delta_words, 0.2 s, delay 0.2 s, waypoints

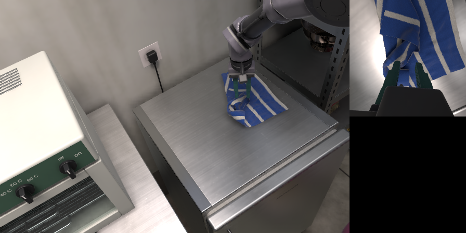R 101 771 720, 2 100 0, 98 -2 -17, 27. Camera 843, -14 76 64, 98 18 0

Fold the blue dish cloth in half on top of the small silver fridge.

R right 4 down 2 away 1 tipaway 0
